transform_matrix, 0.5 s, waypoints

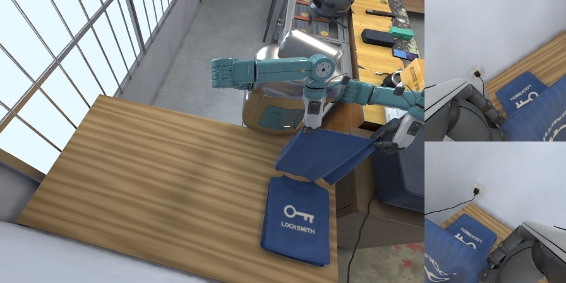R 377 10 399, -11 23 -97, 98 -11 -14, 2, tips 20 31 125, 22 49 125, 5 46 125. L 403 238 399, -16 -19 -97, -98 12 14, 1, tips 13 -33 124, 21 -49 125, 3 -50 126. Base. Camera 839 -304 1045, -49 -3 -87, -13 99 4
right matrix: 0.141 0.984 -0.113 0.377 0.967 -0.112 0.228 0.010 0.212 -0.141 -0.967 0.399; gripper: 0.002; thumb: 0.020 0.031 0.125; index: 0.022 0.049 0.125; middle: 0.005 0.046 0.125
left matrix: -0.085 -0.984 -0.158 0.403 -0.975 0.115 -0.192 0.238 0.207 0.138 -0.969 0.399; gripper: 0.001; thumb: 0.013 -0.033 0.124; index: 0.021 -0.049 0.125; middle: 0.003 -0.050 0.126
base: 0.000 0.000 0.000

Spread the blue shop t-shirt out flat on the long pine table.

right matrix: 0.128 0.984 -0.125 0.367 0.985 -0.112 0.128 0.012 0.112 -0.139 -0.984 0.382; gripper: 0.000; thumb: 0.020 0.073 0.104; index: 0.017 0.022 0.109; middle: 0.005 0.033 0.117
left matrix: -0.100 -0.984 -0.148 0.394 -0.989 0.115 -0.097 0.239 0.113 0.137 -0.984 0.382; gripper: 0.000; thumb: 0.021 -0.074 0.103; index: 0.017 -0.022 0.110; middle: 0.005 -0.036 0.118
